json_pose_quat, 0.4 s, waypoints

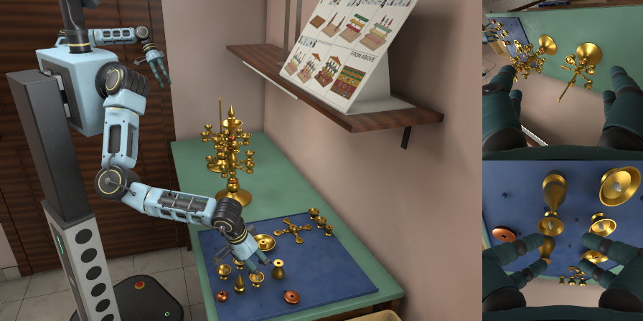R 164 -627 80, 36 -3 -93, 11 99 1, 39, tips 19 -27 112, 19 28 112, -19 27 112, -19 -27 112. L 460 200 421, -2 -59 -81, 56 66 -50, 112, tips 19 66 131, 19 -66 131, -19 -66 131, -19 66 131. Base. Camera -369 -1130 782, 63 63 -45, 71 -71 -1
{"right": {"position": [0.164, -0.627, 0.080], "rotation": [0.185, 0.056, 0.981, -0.007], "gripper": 0.039, "thumb": [0.019, -0.027, 0.112], "index": [0.019, 0.028, 0.112], "middle": [-0.019, 0.027, 0.112], "ring": [-0.019, -0.027, 0.112]}, "left": {"position": [0.460, 0.200, 0.421], "rotation": [0.084, 0.280, 0.908, -0.299], "gripper": 0.112, "thumb": [0.019, 0.066, 0.131], "index": [0.019, -0.066, 0.131], "middle": [-0.019, -0.066, 0.131], "ring": [-0.019, 0.066, 0.131]}, "base": [0.000, 0.000, 0.000]}

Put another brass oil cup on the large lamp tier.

{"right": {"position": [0.150, -0.646, 0.052], "rotation": [0.158, 0.068, 0.985, -0.014], "index": [0.019, 0.027, 0.112]}, "left": {"position": [0.460, 0.199, 0.421]}}
